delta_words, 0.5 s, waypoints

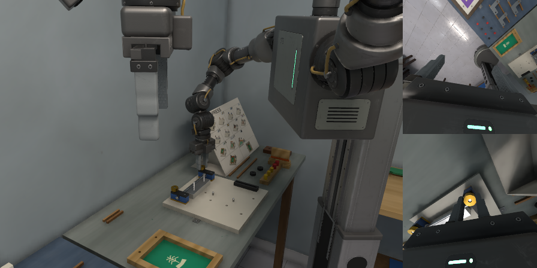R 13 629 1260, 0 100 0, 77 0 64, 26. L -55 116 379, 0 100 0, -2 0 100, 110. Base. Camera 703, 1 36 93, 100 -2 0

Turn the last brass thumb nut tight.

R near 1 cw 11 open 13 L near 1 B500500500
